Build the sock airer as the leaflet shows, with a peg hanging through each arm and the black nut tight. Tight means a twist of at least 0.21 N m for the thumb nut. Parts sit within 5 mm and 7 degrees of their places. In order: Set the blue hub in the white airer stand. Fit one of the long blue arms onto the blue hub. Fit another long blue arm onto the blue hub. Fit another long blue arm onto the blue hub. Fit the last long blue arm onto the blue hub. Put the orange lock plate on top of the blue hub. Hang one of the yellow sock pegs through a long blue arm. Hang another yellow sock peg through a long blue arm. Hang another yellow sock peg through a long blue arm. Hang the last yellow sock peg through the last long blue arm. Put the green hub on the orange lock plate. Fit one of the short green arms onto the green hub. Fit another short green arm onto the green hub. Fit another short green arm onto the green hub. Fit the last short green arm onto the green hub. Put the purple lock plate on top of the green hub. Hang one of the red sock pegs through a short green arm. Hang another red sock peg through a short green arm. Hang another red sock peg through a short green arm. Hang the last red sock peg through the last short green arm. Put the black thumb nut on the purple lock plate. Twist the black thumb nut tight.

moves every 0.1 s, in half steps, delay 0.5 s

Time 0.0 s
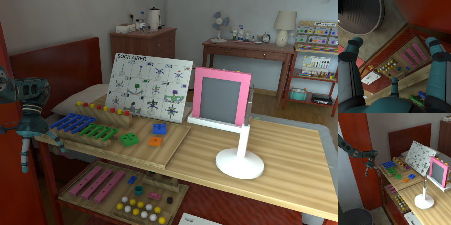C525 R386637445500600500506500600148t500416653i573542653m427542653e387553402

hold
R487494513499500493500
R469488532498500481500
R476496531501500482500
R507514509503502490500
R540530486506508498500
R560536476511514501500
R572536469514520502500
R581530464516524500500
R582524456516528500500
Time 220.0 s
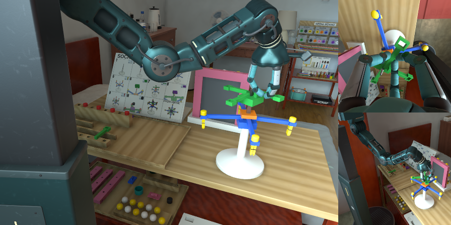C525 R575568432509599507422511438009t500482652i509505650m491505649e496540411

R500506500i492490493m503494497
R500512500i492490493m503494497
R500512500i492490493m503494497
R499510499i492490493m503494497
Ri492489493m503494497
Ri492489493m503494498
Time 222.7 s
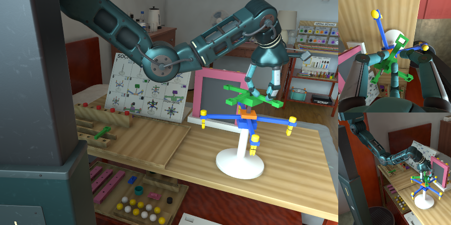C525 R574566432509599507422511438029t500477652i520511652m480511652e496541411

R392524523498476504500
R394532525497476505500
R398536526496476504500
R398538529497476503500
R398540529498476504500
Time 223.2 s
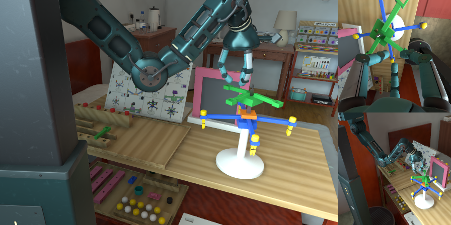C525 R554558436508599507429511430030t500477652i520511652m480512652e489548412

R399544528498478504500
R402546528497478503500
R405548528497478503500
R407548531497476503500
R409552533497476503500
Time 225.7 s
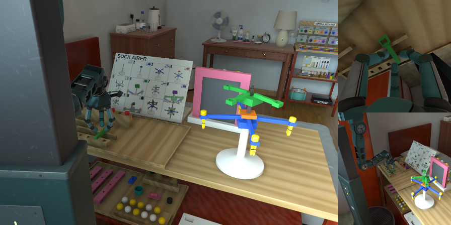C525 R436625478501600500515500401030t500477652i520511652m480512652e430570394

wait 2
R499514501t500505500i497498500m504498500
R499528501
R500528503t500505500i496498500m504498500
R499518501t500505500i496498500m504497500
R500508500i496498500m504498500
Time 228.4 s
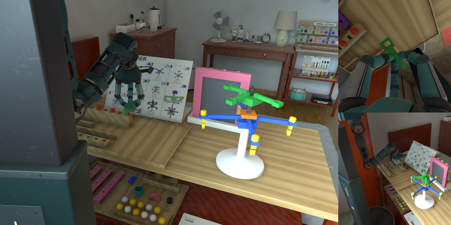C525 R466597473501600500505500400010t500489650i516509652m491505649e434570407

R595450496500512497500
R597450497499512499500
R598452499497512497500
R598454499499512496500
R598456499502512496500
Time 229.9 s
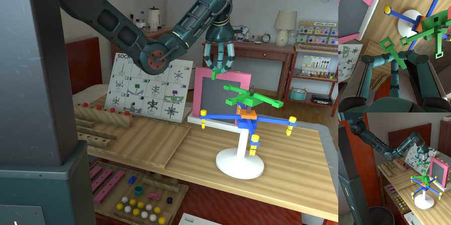C525 R545560469507600497471499404010t500489649i516509652m491505649e489542431

R525518480
R512510489
R504504496
R501502499
hold
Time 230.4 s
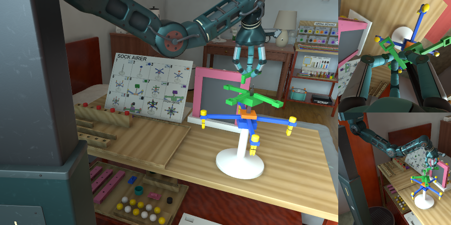C525 R571561463509600496463500407010t500489649i516509652m491505649e501529428

hold
hold
hold
hold
hold
R509502486499504501500
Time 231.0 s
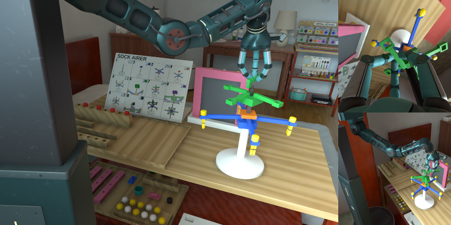C525 R573563460510599496463500407010t500489649i516509652m491505649e502528427

R520504471494506502500
R522506467494506502500
R519508473496506501500
R510506484
R505502493
R501506499
R500510500
R499508501
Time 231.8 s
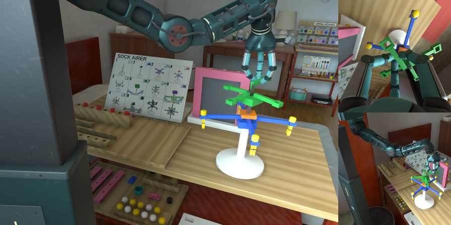C525 R576564456508599493460497409010t500489649i516509652m491505649e504525425

R498504504
hold
R497502503
hold
R500502500
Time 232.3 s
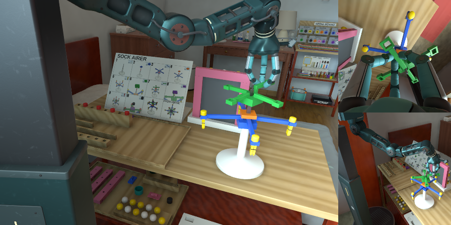C525 R578566453508599492458496409010t500489649i516509652m491505649e505524424

R501506499
R500510497
R499508499
R500502500500502500500
hold
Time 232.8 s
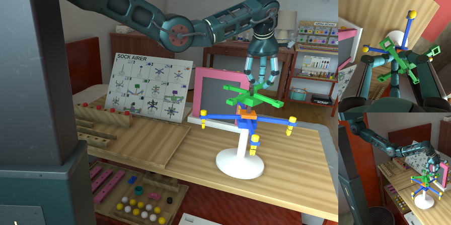C525 R578567454508599492458496409010t500489649i516509652m491505649e504525425

hold
R499506501
R499512501
R499514501
R500510500
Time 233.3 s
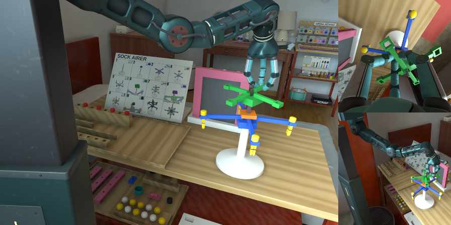C525 R578569454508599492458496409010t500489649i516509652m491505649e504525424

hold
hold
hold
Rt500505498i486492492m507496496
Rt500498500i493496496m500500499
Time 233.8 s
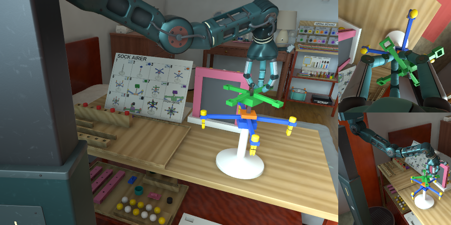C525 R578570454508599492458496410010t500489649i516509652m491505649e504526425

Rt500490502i502501499m491505502
Rt500488503i505503501m489507504
Rt500489503i505503501m488507504
Rt500495501m494504502
R500490500t500499500i501501500m498501500
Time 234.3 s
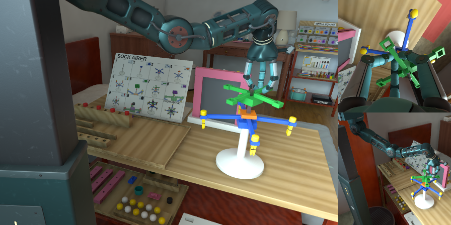C525 R578571454508599492458496410010t500488650i516509652m491505649e504526425

R500474500
R484456506
R454444517499498501500
R426452531497496503500
R410472543498494504500
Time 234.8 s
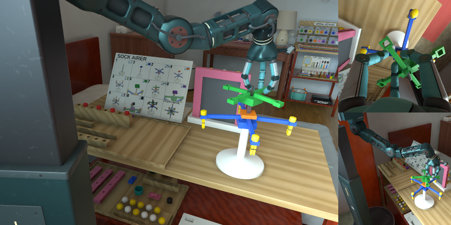C525 R578571454507599492458496410032t500475653i521512653m479512652e504526425

R401494551497490505500
R400508556497488505500
R403520559498488507500
R407526561497488508500
R408532562495488507500
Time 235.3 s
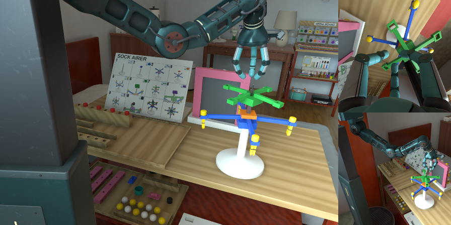C525 R567560458507599491459495409032t500476653i521512652m479512652e501529427

R412538564497488505500
R415544564498488504500
R418548562498488504500
R420552560498488504500
R423554560500488506500
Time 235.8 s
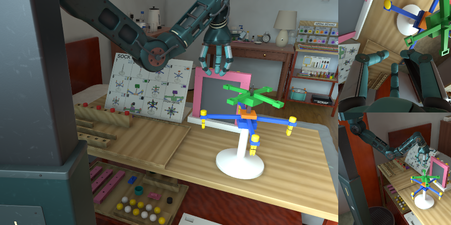C525 R543563472504599490469491405032t500476653i521512652m479512652e488541435

R423556560500486506500
R423558558500486503500
R421562556500488503500
R423562555501488504500
R423562552501488504500
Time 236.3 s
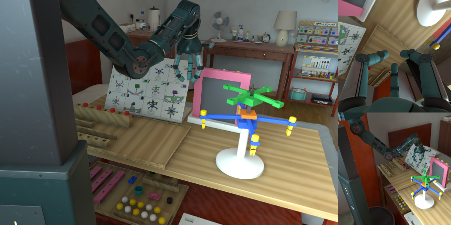C525 R519576490501599487481488403032t500476653i521512652m479512652e474549441

R422562550503488503500
R420564549503488503500
R419564547503488503500
R418564543503488503500
R417564542503486503500
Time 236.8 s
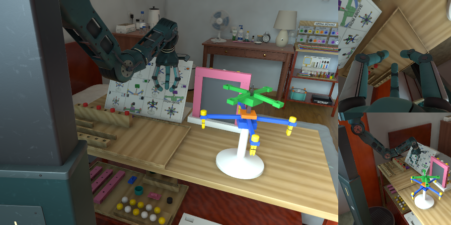C525 R498592506499599487493486401032t500476653i521512652m479512652e462554445

R417562539505486503500
R414562539505488503500
R416560534504490504500
R420556530503492503500
R430548524
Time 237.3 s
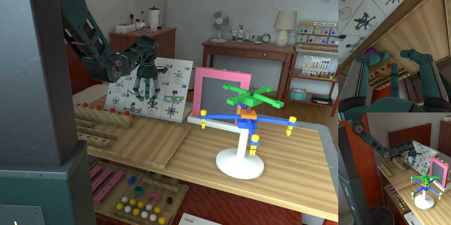C525 R478608518498599487504487401032t500476653i521512652m479512652e452555448

R444538518503498500500
R462524515
R477514507
R488506505501500501500
R497502503
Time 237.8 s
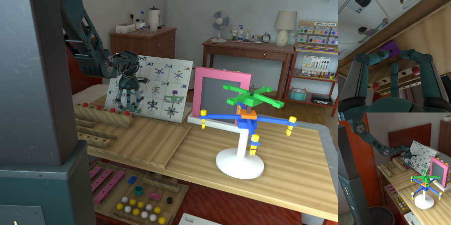C525 R454626528496599489515490402032t500476653i521512652m479512652e444554453

hold
hold
hold
hold
Rt500504502i505503500m504498501
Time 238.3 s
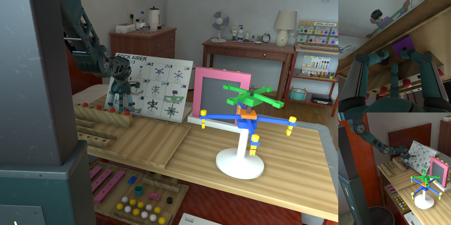C525 R446631531496599490516491402032t500476653i521512652m479512652e440551457

Rt500504501i508505502
Rt500504501i508505502
Rt500506500i508505502m504498501
Rt500506500i509505502m504498501
Rt500508499i509505502
Rt500506499i509505501m505497499
Rt500504499i508505501m506497499
Ri507504500m505497498
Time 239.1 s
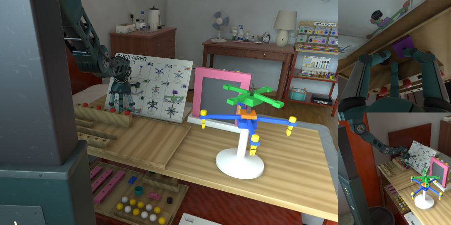C525 R446631531496599491516491402031t500479654i526515654m482510653e441551457

Ri507504500
Ri506503499
Ri506503499
R499502501i507504498
R499510501i507504498
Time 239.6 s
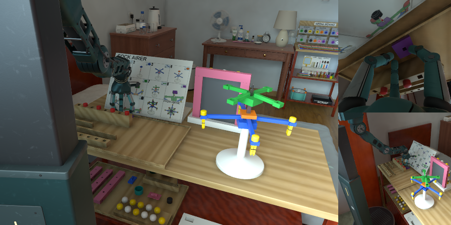C525 R446631531496599491516491402030t500489653i540523656m488507654e441551457

R499518501500498500500i507504498
R499520501i508504498
R500516500
R501510499
R506506498
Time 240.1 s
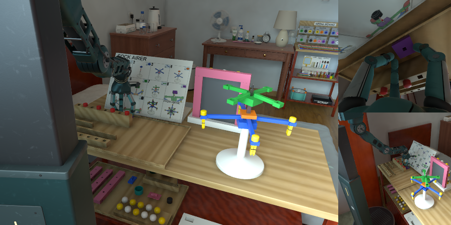C525 R446631531496599491516491402035t500490653i550529655m491505652e441551457

hold
R501502499
hold
Rt500499500
Ri493496501m502499501
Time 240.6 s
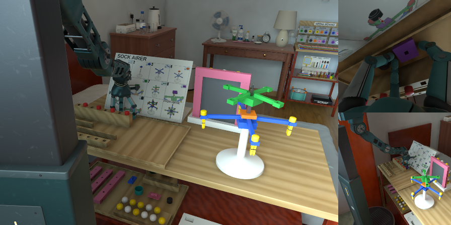C525 R446635531496599490517491402042t500490653i559534653m491505652e441549460

Rt500501500i489494501m502499500
Rt500503500i489494501
Rt500504500i489494500
Rt500504500i490494500
Rt500502500i490494500
Ri490494500
Rt500500499
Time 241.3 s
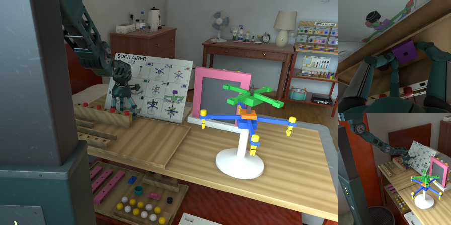C525 R446636531496599491517491402038t500490652i554531653m492504653e441549460

Rt500500498
Rt500499497m502499499
Rm503498499
Rt500500499
Rt500501501m503498499
R500498500
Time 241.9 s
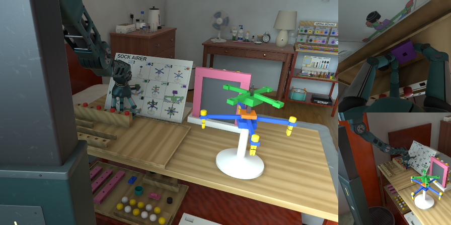C525 R447635531496599491517491402032t500492653i549528654m492505653e441549460

R500482500
R504462499
R521436487500502500500
R541418471500504500500
R559416458500506503500
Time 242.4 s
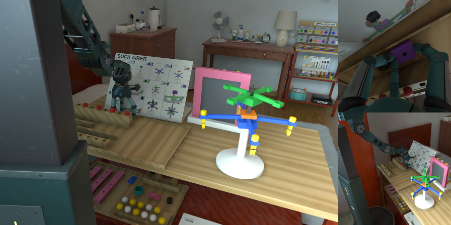C525 R447635531497599490517491402033t500490651i549528654m493504653e441549460

R571424453500508503500
R577432451500508503500
R578436450500510503500
R578440447500510503500
R580442445500510503500
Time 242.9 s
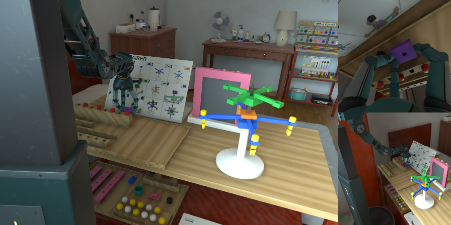C525 R451623528496600491515492402033t500490652i549528654m492504653e442555452

R581444447500510503500
R581444447499512501500
R583444446499512501500
R583446446500512500500
R583448446500512500500
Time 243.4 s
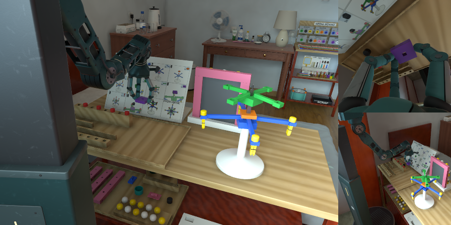C525 R470605514493599493507493400033t500490652i549528654m492504653e449559442

R581448444500512500500
R581446444500512500500
R581448444499512499500
R581450444499514499500
R583452443499514499500
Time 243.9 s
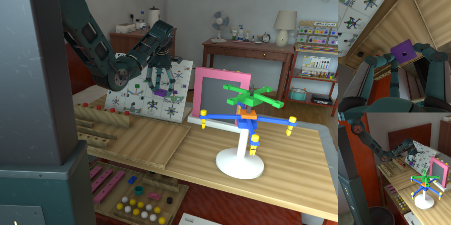C525 R492590500490599494496494400033t500490652i549528654m492504653e459558438

R582452441496514498500
R582452441496514498500
R582452441497514497500
R582456441497514497500
R583458437497514497500
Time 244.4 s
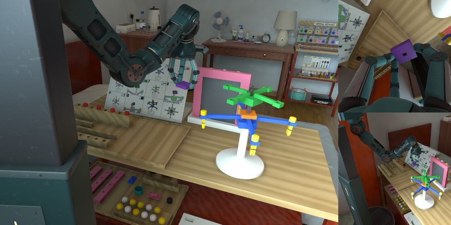C525 R512577486490599496486495401033t500490652i549528654m492504653e473553435

R582462436496512498500
R576470435496510498500
R569478439497508497500
R556490448499506499500
R541498459
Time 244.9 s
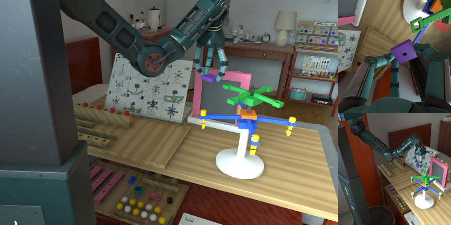C525 R536563469491599495471493404033t500490652i549528654m492504653e488543431

R524502473
R514502485
R504504496
R501502499
hold
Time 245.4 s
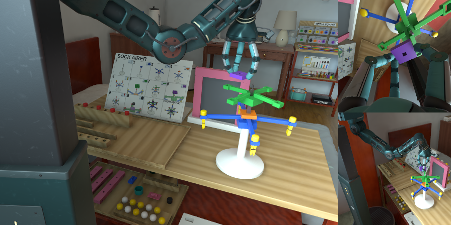C525 R556556452491599494463491408033t500490652i549528654m492504653e500532424

hold
hold
R508502503501500499500
R519504507
R522506507
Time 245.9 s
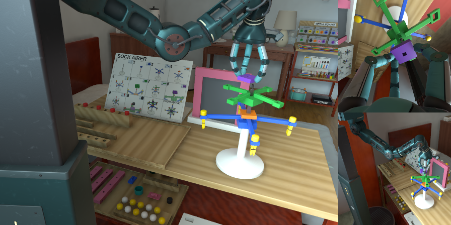C525 R560557448491599493463491408033t500490652i549528654m492504653e502530421

R518508505
R511508504501502501500
R505506503
R500518500501500499500
R499532499
R499534499500496500500
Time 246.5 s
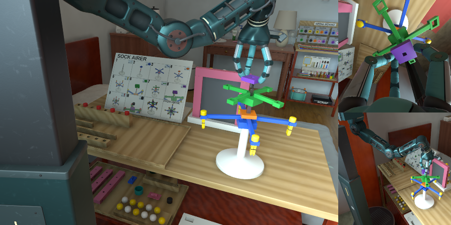C525 R563558449492599494463491408033t500490652i549528654m492504653e504528422

R500526500500494500500
R500518500500492500500
R497514500500492500500
hold
hold
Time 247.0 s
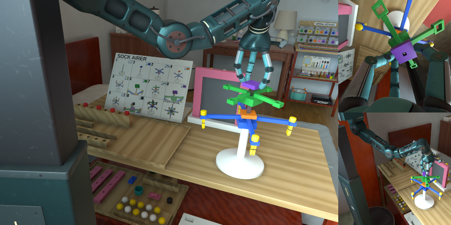C525 R564563449491600495463492408033t500490652i549528654m492504653e503528421

hold
R500502500t500502500i508504500m501500499
Ri511506499
Rt500503500i511506498m501499498
Rt500502500i510506498
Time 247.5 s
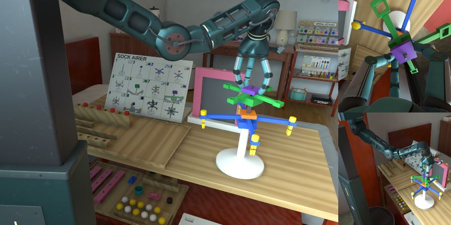C525 R564567449492600494468492406033t500491652i549528654m492504653e503529421

Rt500501500i504502500m501500500
Rt500500499i500500501
Ri498499500
Ri498499500
hold
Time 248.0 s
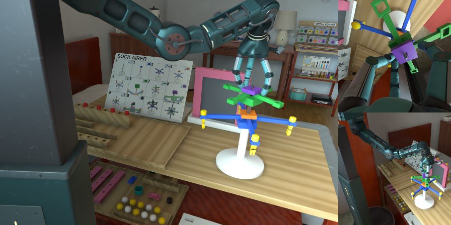C525 R564567449492599494468492406039t500492653i558533653m492504652e503530421

hold
R499498501m502499499
R496496504
R496486504
R499474501m501500500
R500462500
R500458500
R500472500
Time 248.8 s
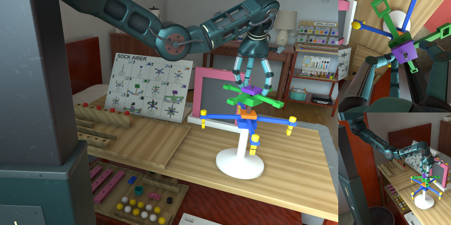C525 R564567449492599494468492406041t500492652i560535653m492504653e503530421

hold
hold
hold
R482492516500498500500t500486500i464479500m487508499
R464486532500496500500
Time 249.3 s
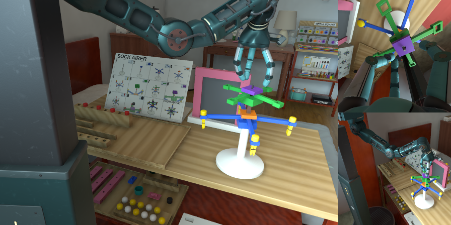C525 R564559450492600494468492406041t500492652i560535653m492504653e504527422

R445486549500492500500t500488500i469482499m489506500
R431492561501488501500i486492498
R423500570501480501500
R420510573503474500500
R419522574504470502500
R422532574504466502500
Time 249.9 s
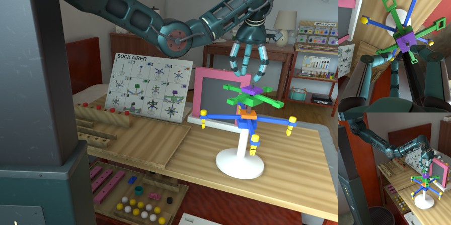C525 R560557453492600494469492405035t500481652i535520654m484509652e503528424

R423542570504464502500
R424550568504466502500
R424556565505466503500
R424558559505464503500
R422560553504464502500
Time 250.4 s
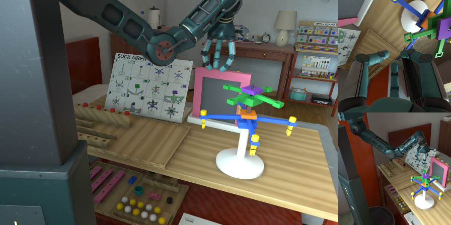C525 R540558471493600495488494401031t500476652i521512652m480512652e493537433

R419558550504464502500
R415556546504464502500
R411554541504464502500
R408550538506464500500
R404546537507464502500
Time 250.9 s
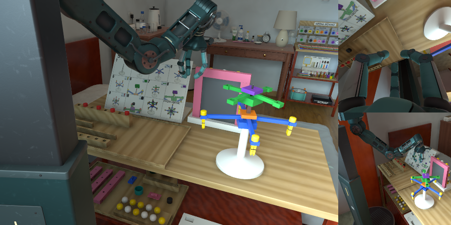C525 R520572489493600496521498402031t500476652i521512652m480512652e481545440

R402542534505464503500
R399538531504464502500
R398536529504464502500
R396534530504464502500
R396532530504464502500
